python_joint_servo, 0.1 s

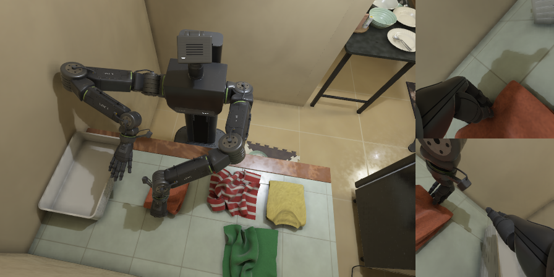R joints 147 63 -137 143 59 -73 93, 440 -236 985, 19 -3 -98, 96 -19 19, 25, tips 47 87 62, 23 120 82, 4 129 86, -15 121 82, -33 103 72. L joints 101 0 -107 69 81 -64 64, 589 -89 889, -15 2 -99, -97 17 15, 0, tips 13 -33 105, 19 -44 106, 3 -43 106, -11 -38 103, -24 -40 91. Torso joints 618. Base. Camera 752 119 1909, -46 -4 -89, -12 99 2
right.servo_j([2.566, 1.105, -2.383, 2.494, 1.036, -1.269, 1.616])
right.gripper.move(0.025)
right.move_thumb(0.047, 0.087, 0.062)
right.move_index(0.023, 0.120, 0.082)
right.move_middle(0.004, 0.129, 0.086)
right.move_ring(-0.015, 0.121, 0.082)
right.move_little(-0.033, 0.103, 0.072)
left.servo_j([1.767, 0.007, -1.874, 1.200, 1.420, -1.109, 1.111])
left.gripper.move(0.000)
left.move_thumb(0.013, -0.033, 0.105)
left.move_index(0.019, -0.044, 0.106)
left.move_middle(0.003, -0.043, 0.106)
left.move_ring(-0.011, -0.038, 0.103)
left.move_little(-0.024, -0.040, 0.091)
torso.move(0.618)
base.move(0.000, 0.000, 0.000)

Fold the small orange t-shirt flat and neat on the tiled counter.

right.move_middle(0.004, 0.128, 0.086)
right.move_ring(-0.015, 0.121, 0.083)
left.servo_j([1.792, 0.014, -1.852, 1.208, 1.439, -1.137, 1.099])
left.gripper.move(0.001)
left.move_thumb(0.017, -0.068, 0.085)
left.move_index(0.015, -0.023, 0.096)
left.move_middle(0.004, -0.032, 0.100)
left.move_ring(-0.011, -0.039, 0.102)
base.move(0.000, 0.000, -0.001)
